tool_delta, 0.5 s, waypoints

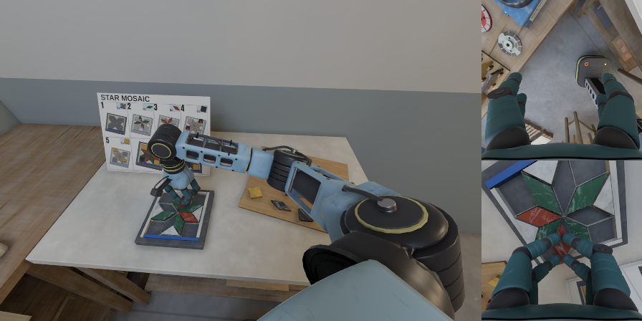R -178 514 366, 1 100 -1, -90 1 44, 2, tips 19 -9 130, 19 9 130, -19 9 130, -19 -10 130. L -530 284 -133, 0 100 0, 77 0 64, 112, tips 19 66 131, 19 -66 131, -19 -66 131, -19 66 131. Base. Head -40 44. Camera 1442, 0 70 72, 100 0 0

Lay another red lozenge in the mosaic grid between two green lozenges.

R504503508499500500498t500514493i500479488m500479488r500522488 L500501499 B500501501
